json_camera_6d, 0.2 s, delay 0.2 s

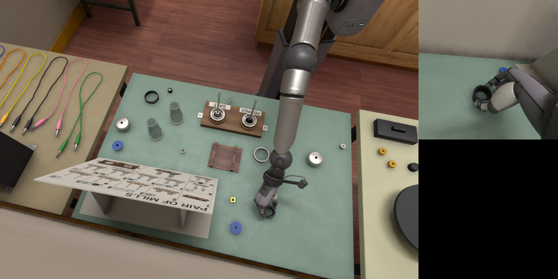R 205 245 850, 29 72 63, -79 55 -26, 21, tips 13 15 104, 12 60 106, 5 37 55, -8 31 51. Base. Camera 897, 2 -41 -91
{"arm": {"position": [0.205, 0.245, 0.850], "rotation": [0.539, 0.422, -0.729, -0.789, 0.554, -0.264], "gripper": 0.021, "thumb": [0.013, 0.015, 0.104], "index": [0.012, 0.060, 0.106], "middle": [0.005, 0.037, 0.055], "ring": [-0.008, 0.031, 0.051]}, "base": [0.000, 0.000, 0.000]}

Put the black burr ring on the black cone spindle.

{"arm": {"position": [0.220, 0.208, 0.804], "rotation": [0.597, 0.378, -0.708, -0.733, 0.616, -0.290], "gripper": 0.006, "thumb": [0.014, 0.026, 0.103], "index": [0.014, 0.048, 0.103], "middle": [0.005, 0.037, 0.055], "ring": [-0.008, 0.031, 0.051]}, "base": [0.000, 0.000, 0.000]}
